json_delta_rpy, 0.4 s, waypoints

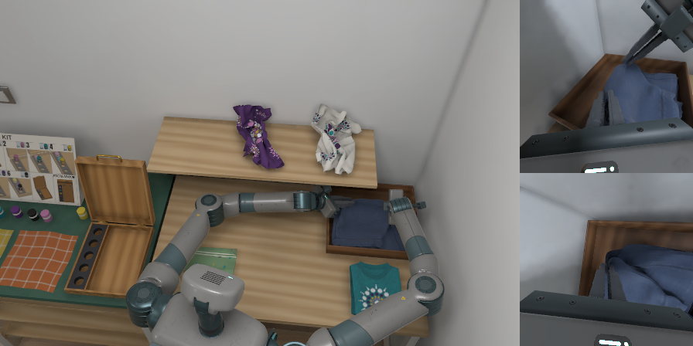R 861 -371 102, 62 13 -77, -73 -25 -63, 7. L 820 -219 99, 63 -60 -50, -69 -73 0, 9. Base. Camera -366 -332 1637, 59 25 -76, 38 -93 -1

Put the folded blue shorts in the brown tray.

{"right": {"position": {"x": 29.6, "y": 9.3, "z": -21.2}, "rotation": {"roll": -1.5, "pitch": 3.2, "yaw": -0.3}, "grip": 0.04}, "left": {"position": {"x": 28.7, "y": 8.7, "z": -20.3}, "rotation": {"roll": 0.7, "pitch": 0.9, "yaw": 0.0}, "grip": 0.04}, "base": {"forward": 0.0, "left": -0.9, "turn_left": 0.0}}
